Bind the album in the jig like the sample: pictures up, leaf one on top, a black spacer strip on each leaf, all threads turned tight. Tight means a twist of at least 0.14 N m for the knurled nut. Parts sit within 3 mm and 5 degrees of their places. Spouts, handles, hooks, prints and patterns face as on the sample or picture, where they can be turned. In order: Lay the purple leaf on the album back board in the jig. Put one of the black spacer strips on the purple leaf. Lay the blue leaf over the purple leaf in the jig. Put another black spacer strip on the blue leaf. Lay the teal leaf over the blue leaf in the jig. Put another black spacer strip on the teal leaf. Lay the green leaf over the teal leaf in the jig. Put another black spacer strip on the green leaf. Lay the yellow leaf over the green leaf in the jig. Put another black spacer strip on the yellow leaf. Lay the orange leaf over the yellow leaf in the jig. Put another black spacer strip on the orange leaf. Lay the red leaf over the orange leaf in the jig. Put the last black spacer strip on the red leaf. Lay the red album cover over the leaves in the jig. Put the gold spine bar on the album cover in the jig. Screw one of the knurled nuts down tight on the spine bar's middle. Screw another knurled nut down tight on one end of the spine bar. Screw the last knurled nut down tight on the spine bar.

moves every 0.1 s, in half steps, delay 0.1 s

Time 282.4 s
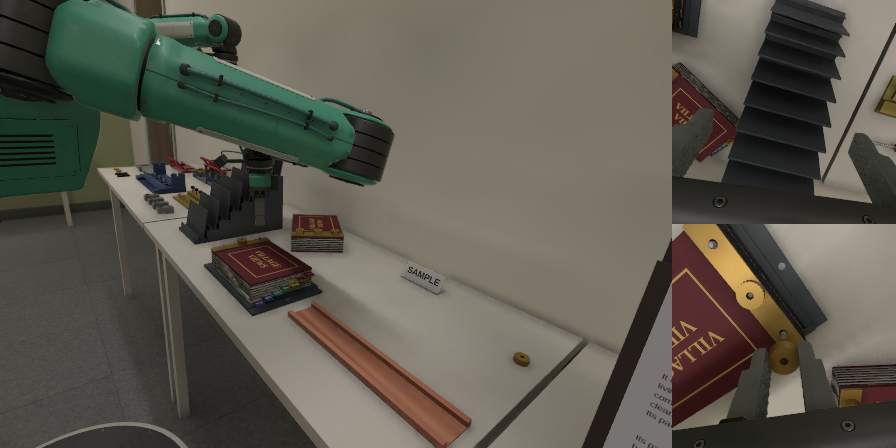C518 R455574465499600500476500597023e509516389 L421513516499600500429499570110e332461536

R499532498
R499532498
R499526498
R499518498
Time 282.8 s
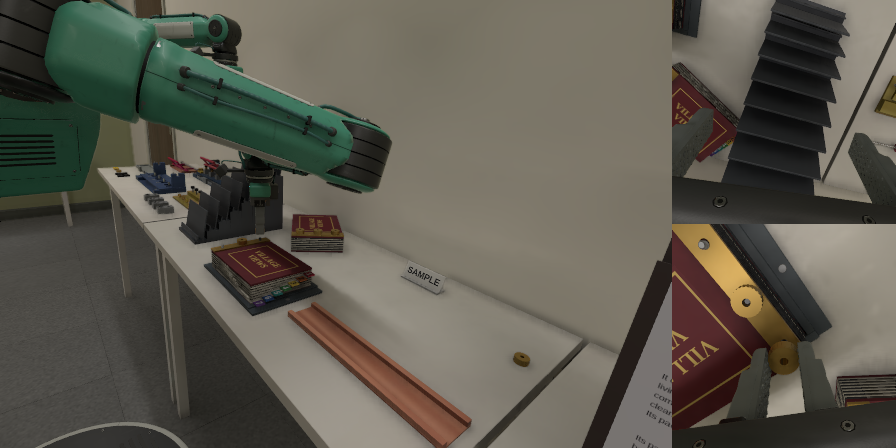C518 R456581465499600500476500597023e509519388 L421513516499600500429499570110e332461536

R499510498
R499506498
hold
hold
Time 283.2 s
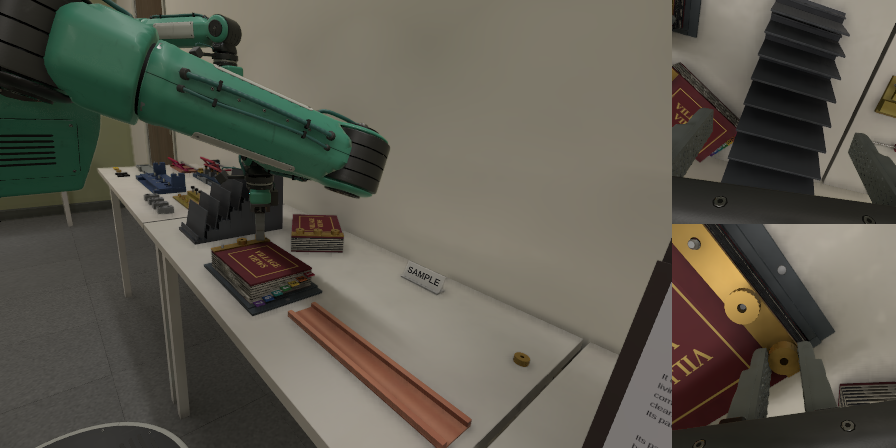C518 R456584465499600500476500597023e508521388 L421513516499600500429499570110e332461536

R498500496500544500500
R498500496500588500500
R498500496500604500500
R498500496500604500500
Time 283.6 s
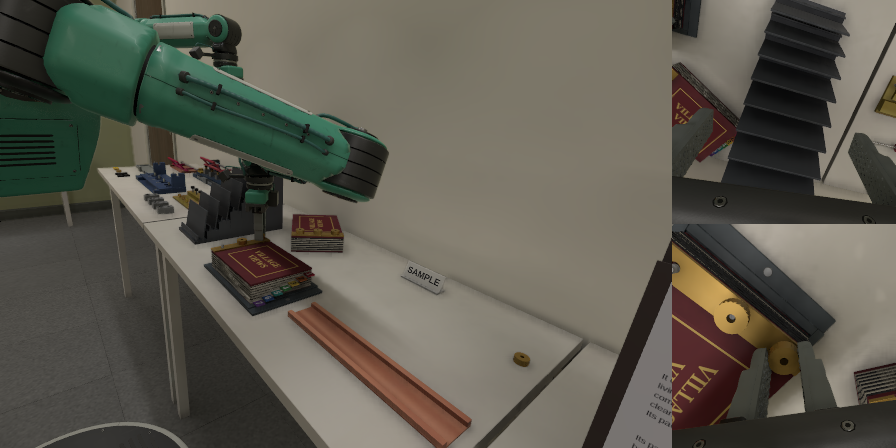C518 R456584465499600500507500600023e507523387 L421513516499600500429499570110e332461536

R498500496500604500500
R498500496500606500500
R498500496500606500500
R498500496500606500500
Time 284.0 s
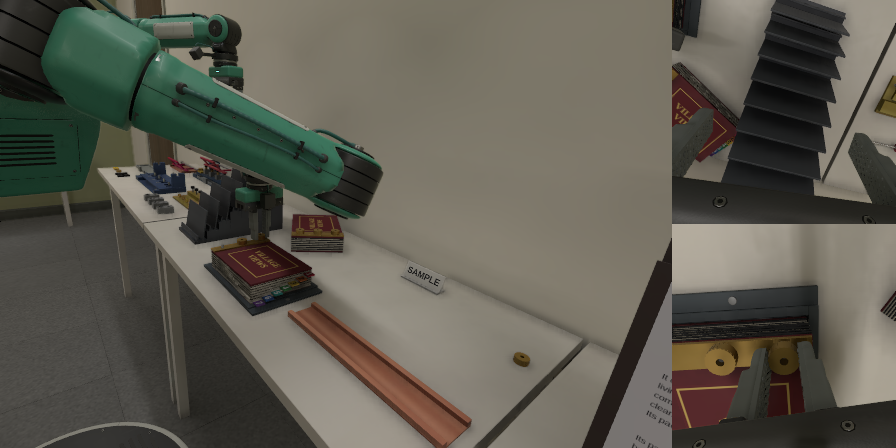C518 R456584465499600500576500565023e505529386 L421513516499600500429499570110e332461536

R498500496500606500500
R498500496500606500500
R498500496500606500500
R498500496500604500500
